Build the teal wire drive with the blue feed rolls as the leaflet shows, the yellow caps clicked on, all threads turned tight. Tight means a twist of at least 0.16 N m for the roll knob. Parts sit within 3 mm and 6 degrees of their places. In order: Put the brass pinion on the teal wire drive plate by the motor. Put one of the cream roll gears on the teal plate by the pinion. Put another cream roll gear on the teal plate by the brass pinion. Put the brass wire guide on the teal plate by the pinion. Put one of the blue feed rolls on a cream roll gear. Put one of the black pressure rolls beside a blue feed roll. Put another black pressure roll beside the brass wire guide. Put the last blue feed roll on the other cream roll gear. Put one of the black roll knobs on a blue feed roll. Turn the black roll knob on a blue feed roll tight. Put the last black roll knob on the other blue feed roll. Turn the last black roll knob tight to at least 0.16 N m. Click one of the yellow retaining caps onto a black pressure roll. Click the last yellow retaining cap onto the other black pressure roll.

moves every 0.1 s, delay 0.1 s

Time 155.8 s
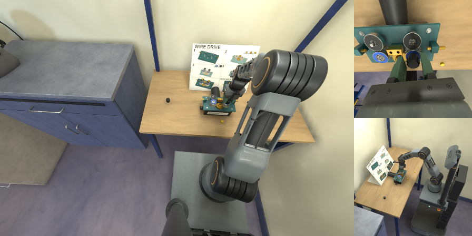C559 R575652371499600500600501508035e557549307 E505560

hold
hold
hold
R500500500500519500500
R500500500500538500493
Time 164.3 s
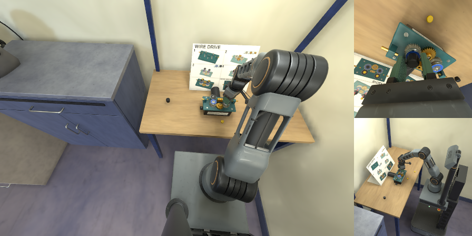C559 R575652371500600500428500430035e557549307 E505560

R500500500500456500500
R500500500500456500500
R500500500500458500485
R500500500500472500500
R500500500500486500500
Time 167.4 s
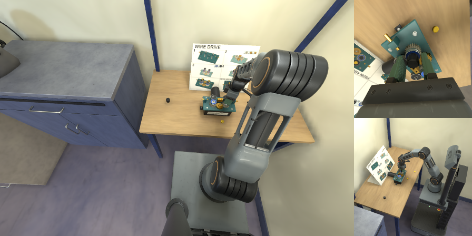C559 R575652371500600500457500410038e557549307 E505560

hold
R500491500500499500500
R498483500500497500505
R490482501500491500500
R480486504500485500500
R468492508500482500500
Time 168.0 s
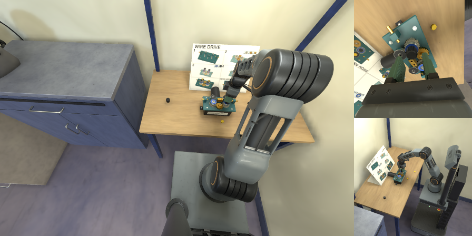C559 R572646372500600500466500406043e555547304 E505560

R459496510500481500500
R455500511500482500500
R453503511500482501500
R454505510500482501500
R454507510500482500500
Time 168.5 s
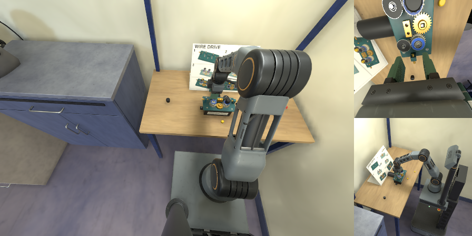C559 R549645377500600500501500400043e547547306 E505560

R454508511500482500500
R454509511500482500500
R455510510500482501500
R455510510500481501500
R456511511500482500500
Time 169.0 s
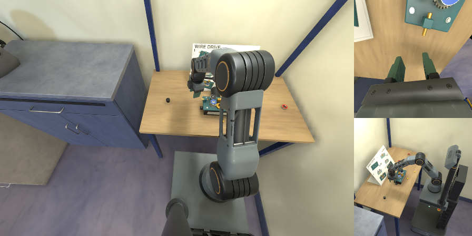C559 R524650383500600500536500407043e537552312 E505560

R456513511500482500500
R455515511501482501500
R456515510501482501500
R457517510500482500500
R459520510500482500500
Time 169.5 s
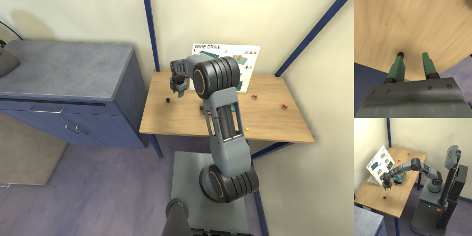C559 R499657389500600500566500424043e525561320 E505560

R464521509500482501500
R472521507500482501500
R482519504501482500500
R491516502501483500500
R497509501500490501500
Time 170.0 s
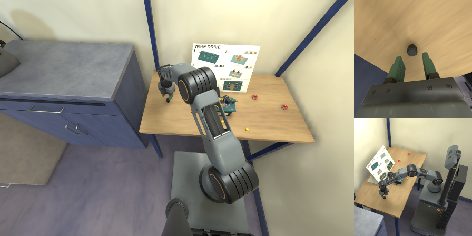C560 R484669392500600500587500451043e515574326 E505560

R500503501500497501500
hold
hold
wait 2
R501504500500494500500
R502508501500489500500
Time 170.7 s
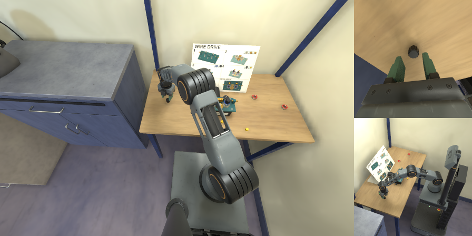C559 R483670392500600500590500457043e515576326 E505560

R502513501500489500500
R501515501500491500500
R500515500500494500500
R500512500
R500507500
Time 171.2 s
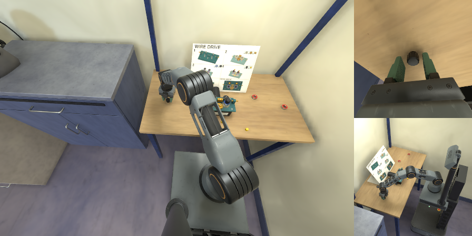C560 R484677393500600499596500473043e514580328 E505560

hold
hold
R500499500500500500476
hold
R500500500
hold
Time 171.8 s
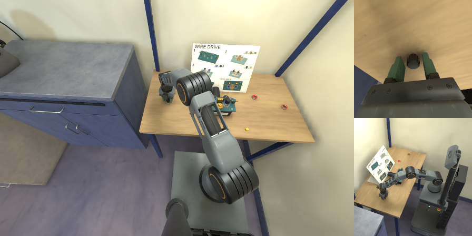C559 R484679393499600500596500473041e514581329 E505560

hold
hold
hold
R501500500500500500491
hold
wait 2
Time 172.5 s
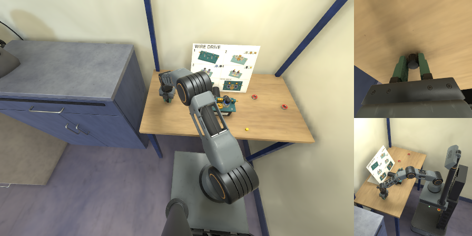C559 R484679393500600500596500473026e514581329 E505560

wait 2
R501491500500496500500
R505481499500490500500
R514473495500486500500
R524469493500483500500
R531470491500482500500
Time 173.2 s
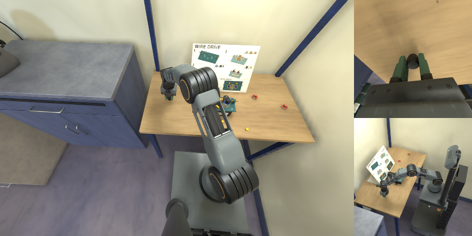C560 R488670391499600500599501489026e516575327 E505560

R537473490500482499500
R540476489500482499500
R540479488500482499500
R541481487500482500500
R542483488499482500500
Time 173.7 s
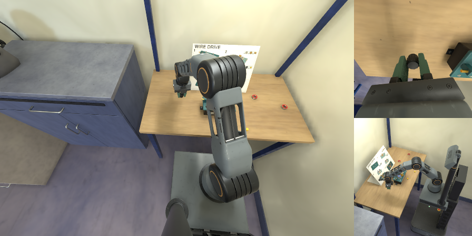C559 R509656385500600500597500524026e527559318 E505560

R543484488499482499500
R543486488500482499500
R544488487500482499500
R545489488500482499500
R545491488500482500500
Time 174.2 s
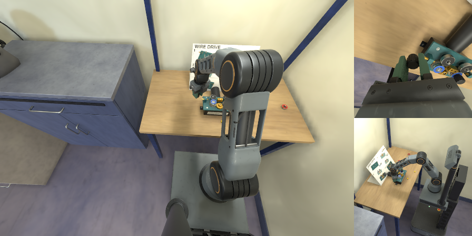C559 R533648379500600500583500556026e538550310 E505560

R543494488500482500500
R539499489500482499500
R533503491500482499500
R522507494500482499500
R513510496500483499500
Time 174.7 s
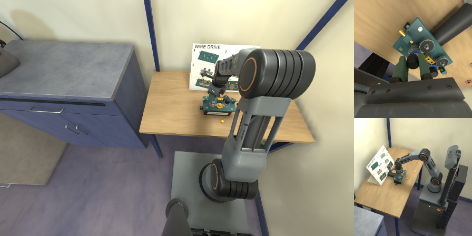C559 R554647373500600500559500581026e547546305 E505560

R506507499500490500500
R501502500500497500500
R500500500
hold
hold
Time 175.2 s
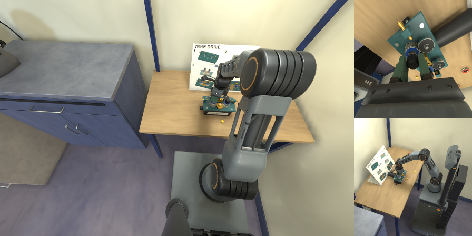C559 R556649372500600500548500588026e548547305 E505560

R499501500499500500500
R498503500
R499504500
R500503500
R500503500
R500503500
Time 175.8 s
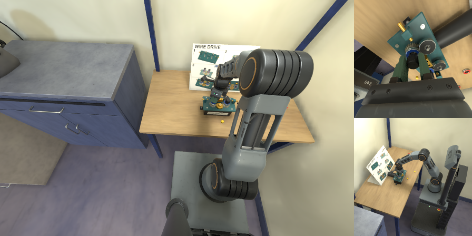C559 R555651372500600499548501588026e548547306 E505560

R500502500
hold
hold
R500502499500523500500
R499502499500545500500
R499502499500552500500
